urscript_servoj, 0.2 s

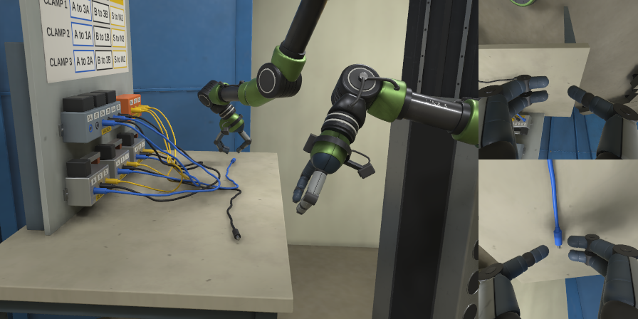R joints 84 22 64 -34 -109 -41, 57 -716 42, -13 -14 -98, 74 -68 0, 26, tips 0 -22 129, 12 21 131, -12 21 130. L joints -40 -19 122 -39 -81 -86, 389 46 133, 28 -27 -92, 68 73 0, 26, tips 0 22 130, 12 -21 130, -12 -21 130. Torso joints 770. Base. Camera 871 589 405, -53 -81 -25, -84 54 1
servoj([1.4581, 0.3782, 1.1117, -0.6003, -1.8998, -0.7204]) # right
rq_move(203) # right
set_thumb([0.000, -0.022, 0.129]) # right
set_index([0.012, 0.021, 0.131]) # right
set_middle([-0.012, 0.021, 0.130]) # right
servoj([-0.6953, -0.3270, 2.1367, -0.6810, -1.4122, -1.5086]) # left
rq_move(203) # left
set_thumb([0.000, 0.022, 0.130]) # left
set_index([0.012, -0.021, 0.130]) # left
set_middle([-0.012, -0.021, 0.130]) # left
set_torso([0.770])
set_base([0.000, 0.000, 0.0000])

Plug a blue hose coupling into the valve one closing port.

servoj([1.4659, 0.4001, 1.0493, -0.5935, -1.8725, -0.6946]) # right
set_base([0.000, 0.000, 0.0002])
